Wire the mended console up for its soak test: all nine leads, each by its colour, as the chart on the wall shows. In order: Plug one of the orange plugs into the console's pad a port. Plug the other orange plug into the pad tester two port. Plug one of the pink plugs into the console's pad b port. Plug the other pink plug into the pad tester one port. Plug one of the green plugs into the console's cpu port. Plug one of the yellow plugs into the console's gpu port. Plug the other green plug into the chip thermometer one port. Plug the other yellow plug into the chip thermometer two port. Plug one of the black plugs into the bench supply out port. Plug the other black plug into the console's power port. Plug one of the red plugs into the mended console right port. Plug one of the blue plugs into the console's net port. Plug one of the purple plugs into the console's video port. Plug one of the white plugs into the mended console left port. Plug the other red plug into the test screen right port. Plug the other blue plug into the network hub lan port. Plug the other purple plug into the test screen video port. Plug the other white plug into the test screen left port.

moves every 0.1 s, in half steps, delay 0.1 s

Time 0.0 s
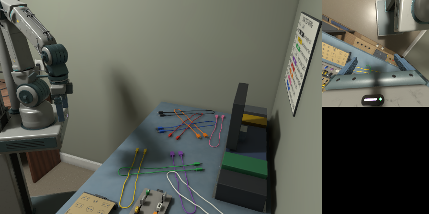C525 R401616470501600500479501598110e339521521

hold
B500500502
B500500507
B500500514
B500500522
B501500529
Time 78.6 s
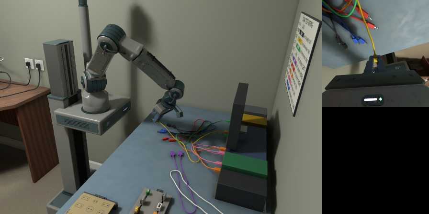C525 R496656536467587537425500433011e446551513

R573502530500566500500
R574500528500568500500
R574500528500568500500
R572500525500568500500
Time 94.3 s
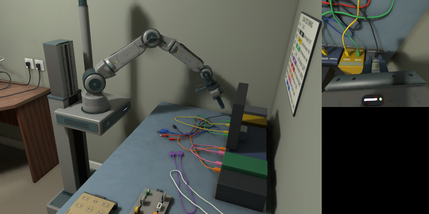C525 R586655580552585498501502600019e482558586

R435496481500430500500
R433496480500430500500
R431496480500432500500
R431496478502432500500
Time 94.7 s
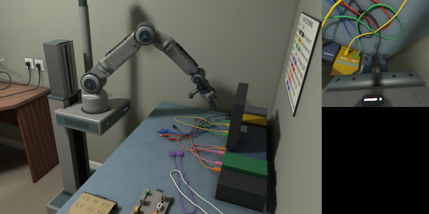C525 R572655576547586521453504588019e475550557

R431496478502430499503
R430500475500430498500
R428500475500432500500
R428502475500432500500
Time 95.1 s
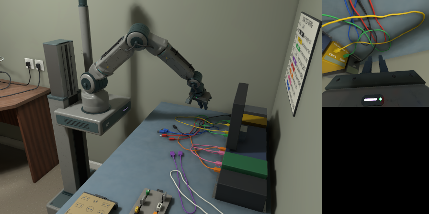C525 R556655572531586540416504555019e469552536

R428502473500432500500e481516442
R427502470500432500500e482516453
R424502472500432500500e485516459
R425504470500432498500e488516464
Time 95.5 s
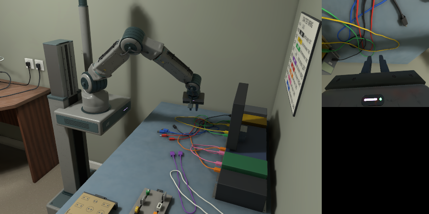C525 R543655567511587549401505514022e465554527

R425510468500434498500
R423528468500442500500
R427544470500452500500
R442550476500470500500
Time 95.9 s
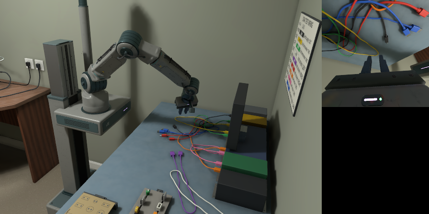C525 R525660560488587548406506466022e462558519

R460546485500486502500
R479528491
R494510499500498500500
R500500500
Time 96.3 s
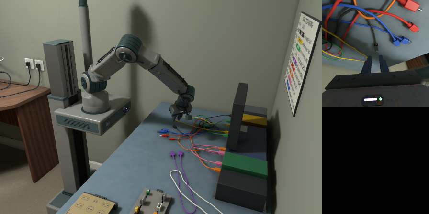C525 R519667558484587547409505460022e462560516

hold
R500504500500500502500
R498526500499500506500
R496550501496498507500
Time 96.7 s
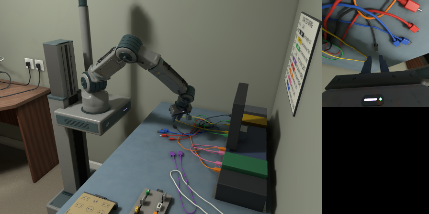C525 R519669558482586547409504459022e464562516

R498558500496498507500
R498550501
R498528500
R500508500500498500478
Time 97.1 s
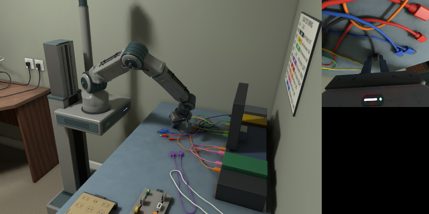C525 R519679558479586546409500458022e469568516

hold
hold
hold
R500496500
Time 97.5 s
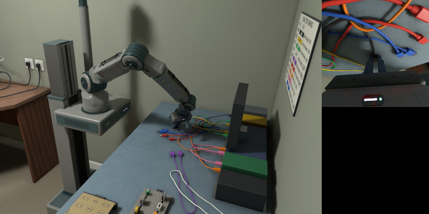C525 R519679558478586545409500458012e469568516

R503472497500502500500
R508444494500508500500
R520418492500524500500
R536410496500544500500
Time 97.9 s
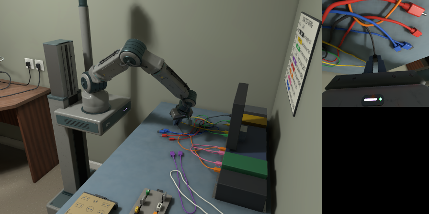C525 R521668557483587547406500465012e465562517

R550430497500558500500
R556458497500564500500
R557482493501568502500
R557494493502568500500
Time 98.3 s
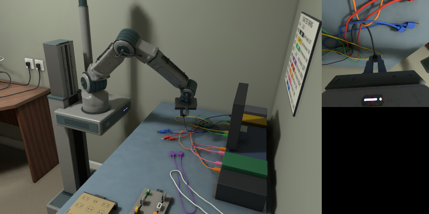C525 R532658556505587550401499511012e460554520

R558500491500568500500
R558500491500568500500
R556500490500568500500
R556500489498568500500
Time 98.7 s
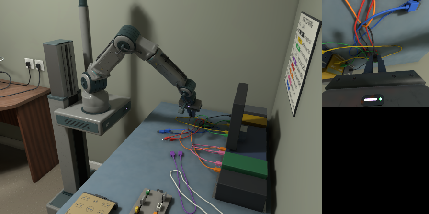C525 R544658554528586542418499557012e460551525

R554500488498568501500
R554500488500568502500
R552500488500568502500
R552502488498568501500
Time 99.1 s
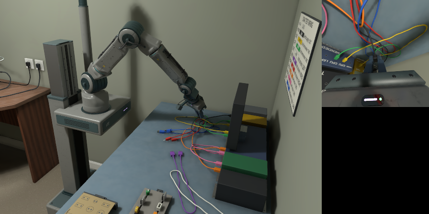C525 R556658551544587523456499590012e465547538

R550502487498568501500
R551502485498568501500
R551504485498568501500
R551510485498564500500
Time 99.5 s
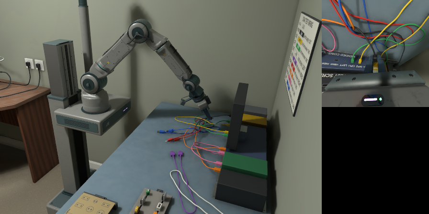C525 R567658548549587498505499600012e474548561

R557526483498554500500
R561544477498542501500e562576584
R554552480500526502500e556574550
R538546486500512500500
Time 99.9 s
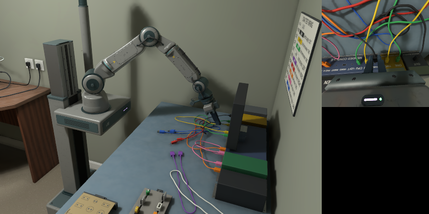C525 R579665544546587483535500594012e486561578

R518528492
hold
R500500500
hold
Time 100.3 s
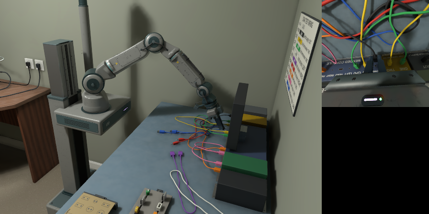C525 R581668543547587482537500593012e488565579

hold
hold
R510498492496500499500
R522496485495500497500
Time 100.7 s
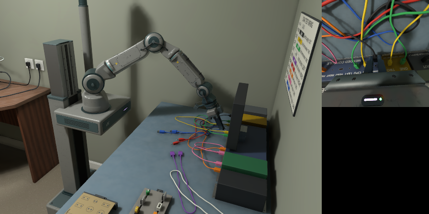C525 R582668542547586481537500593012e488566579

R524498487
R517498490
R514498493
R516500493
